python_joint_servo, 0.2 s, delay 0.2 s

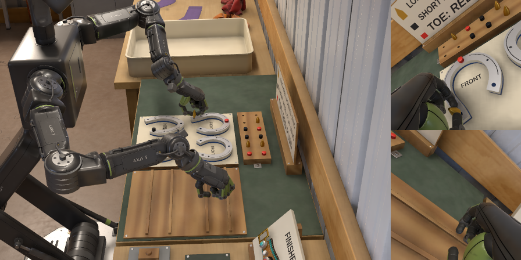R joints 60 71 -65 99 61 -55 32, 528 -392 48, 1 -1 -100, 100 0 1, 13, tips 18 27 106, 18 67 108, 6 44 74, -10 40 66, -21 39 59. L joints 93 35 -112 116 46 -74 101, 477 109 23, -1 -1 -100, -99 -13 1, 2, tips 18 -34 106, 18 -58 109, 7 -45 63, -10 -43 56, -22 -42 51. Torso joints 383. Base. Camera 483 -1626 1076, 0 84 -54, 100 -2 -4
right.servo_j([1.053, 1.242, -1.136, 1.728, 1.059, -0.966, 0.567])
right.gripper.move(0.013)
right.move_thumb(0.018, 0.027, 0.106)
right.move_index(0.018, 0.067, 0.108)
right.move_middle(0.006, 0.044, 0.074)
right.move_ring(-0.010, 0.040, 0.066)
right.move_little(-0.021, 0.039, 0.059)
left.servo_j([1.630, 0.603, -1.950, 2.019, 0.796, -1.290, 1.769])
left.gripper.move(0.002)
left.move_thumb(0.018, -0.034, 0.106)
left.move_index(0.018, -0.058, 0.109)
left.move_middle(0.007, -0.045, 0.063)
left.move_ring(-0.010, -0.043, 0.056)
left.move_little(-0.022, -0.042, 0.051)
torso.move(0.383)
base.move(0.000, 0.000, 0.000)

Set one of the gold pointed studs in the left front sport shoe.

right.servo_j([1.053, 1.241, -1.136, 1.727, 1.058, -0.965, 0.567])
right.move_index(0.018, 0.066, 0.108)
right.move_middle(0.006, 0.043, 0.074)
right.move_little(-0.021, 0.039, 0.060)
left.servo_j([1.635, 0.593, -1.978, 2.011, 0.785, -1.270, 1.788])
left.gripper.move(0.000)
left.move_thumb(0.019, -0.049, 0.098)
left.move_index(0.022, -0.041, 0.097)
left.move_middle(0.007, -0.044, 0.063)
left.move_ring(-0.011, -0.042, 0.056)
left.move_little(-0.021, -0.041, 0.051)
